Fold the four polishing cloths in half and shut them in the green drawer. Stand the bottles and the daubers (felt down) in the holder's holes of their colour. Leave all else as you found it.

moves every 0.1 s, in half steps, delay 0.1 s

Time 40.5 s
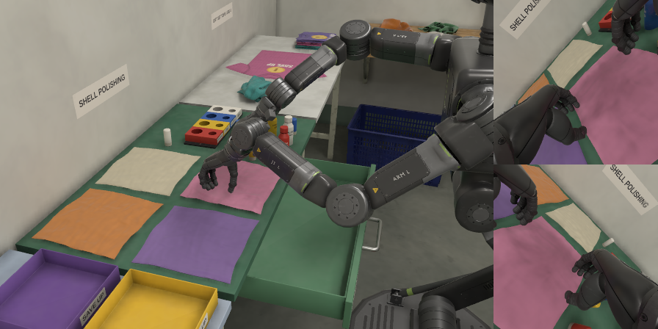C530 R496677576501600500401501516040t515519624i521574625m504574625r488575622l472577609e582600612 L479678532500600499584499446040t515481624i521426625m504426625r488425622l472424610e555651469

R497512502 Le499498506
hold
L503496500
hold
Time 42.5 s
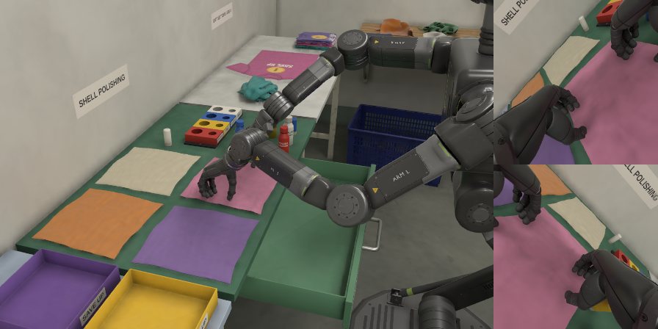C530 R494686576500600500401500516040t515519624i521574625m504574625r488575622l472577609e581605609 L478685533500600500584500446040t515481624i521426625m504426625r488425622l472424610e557652470

hold
hold
R503500500 L502500499
R503502500 L502502499
R503504500
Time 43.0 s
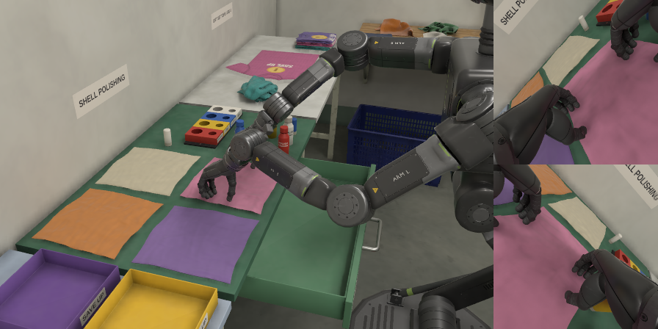C530 R495686576500600500401500516040t515519624i521574625m504574625r488575622l472577609e581605609 L478686533500600500584500446040t515481624i521426625m504426625r488425622l472424610e557653470

R502502499 L503502500
hold
hold
hold
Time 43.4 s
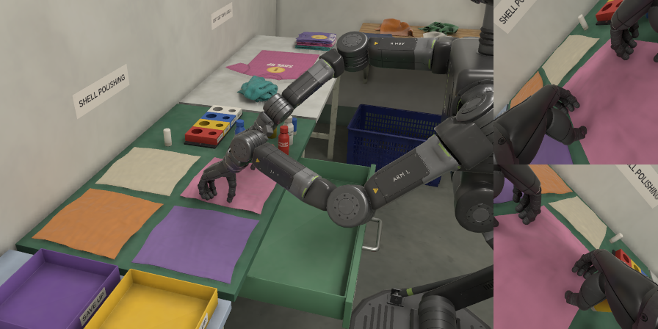C530 R494687576500600500401500516040t515519624i521574625m504574625r488575622l472577609e581606609 L478687533500600500584500446040t515481624i521426625m504426625r488425622l472424610e557653470

R503498500 L502498499
R503500500 L502500499
R503502500 L502502499
hold
R502500499 L503500500
hold
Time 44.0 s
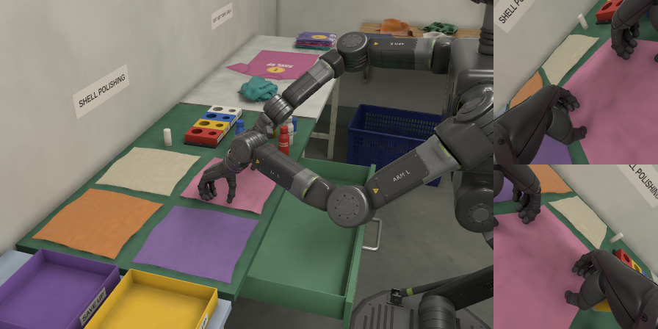C530 R494687576500600500401500516040t515519624i521574625m504574625r488575622l472577609e581606609 L478688533500600500584500446040t515481624i521426625m504426625r488425622l472424610e557653470

L503498500503502500500
hold
L502498499500500500500
R503498500
R503500500 L501500502
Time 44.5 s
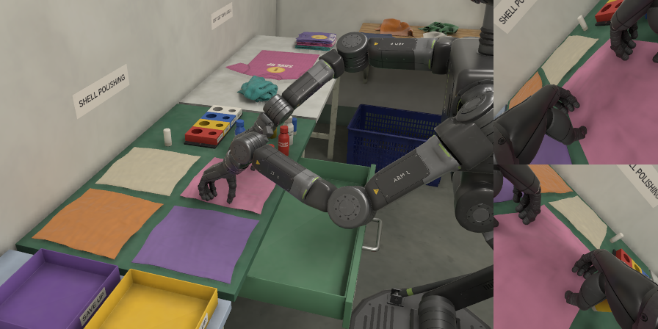C530 R494687576500600500401500516040t515519624i521574625m504574625r488575622l472577609e581606609 L478688533500600500584500446040t515481624i521426625m504426625r488425622l472424610e557653470

R503502500
L502500499
hold
hold
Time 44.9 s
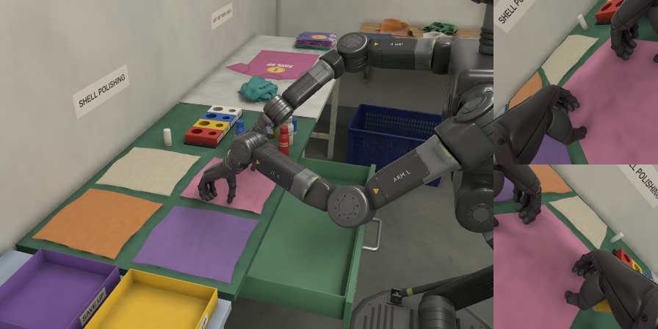C530 R495688576500600500401500516040t515519624i521574625m504574625r488575622l472577609e581606609 L478688533500600500584500446040t515481624i521426625m504426625r488425622l472424610e557653470

Lm499499501
Rt500503500i500498500m500498500r500497500l500497500 Lt500497500i500503500m499502501r500503500l500501500
Rt500505500i500496500m500496500r500495500l500495500 Lt500495500i500505500m500504500r500505500l500503500
R502502499r500495500l500495500 L502502499t500495500i500505500m500505500r500505500
Rt500504500i500495500m500496500r500495500l500495500 Lt500495500i500505500m500506500r500505500l500504500
Rt500504500i500495500m500496500r500495500l500495500 Lt500495500i500505500r500505500l500504500
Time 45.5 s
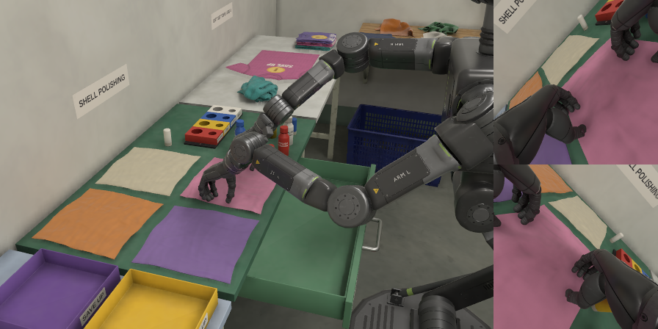C530 R494688576500600500401500516034t515522624i521573626m504570625r488569622l472571609e581606609 L478688533500600500584500446032t515477625i521431625m504429626r488431622l472427610e557653470

Ri500494500m500496500r500495500l500495500 Lt500495500i500505500m500506500r500505500l501504500
R504502499500500500500t500504500m500496500r500495500l500495500 Lt500495500i500505500m500501499r500505500l501505500
Rt500504500i500498499m500496500r500495500l500495500 Lt500495500i500505500r500505500l500506500
Rt500504500m500496500r500495500l500495500 Lt500495500i500505500r500505500l500506500
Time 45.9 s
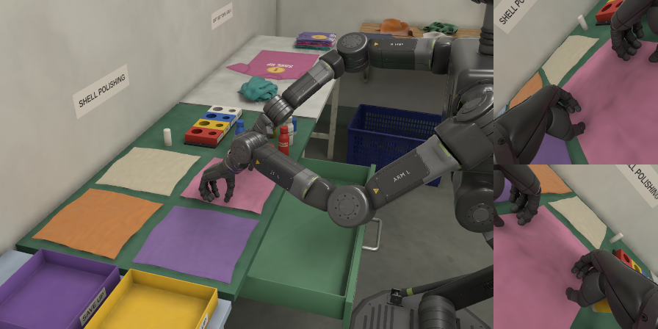C530 R494688576499600500401499516027t515526624i521572626m504565625r488563622l472565609e581606609 L478688533500600500584500446023t515472625i521438626m504430625r488437622l473433610e557653470

Rt500504500m500496500r500495500l500495500 Lt500495500i500506500r500505500l500506499
Rt500504500m500496500r500495500l500495500 Lt500494499i500507499r500505500l500506499
Rt500504500i500501500m500496500r500494500l501495500 Lt500493499i500508499r500505500l500506500
Rt500505500m500496500r500494500l501495500 Li500503499r500505500
